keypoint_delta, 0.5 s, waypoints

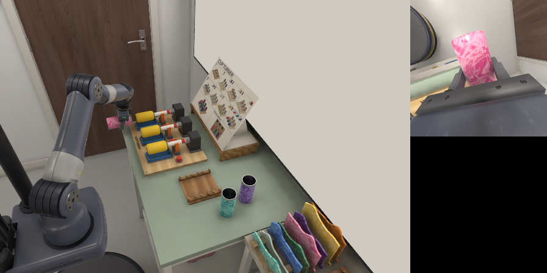R -394 911 1162, -25 95 18, -36 -27 89, 57. Base. Camera 977, 3 65 76, 100 -5 0

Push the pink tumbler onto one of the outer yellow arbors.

R573500528495496509504502492 B500500500
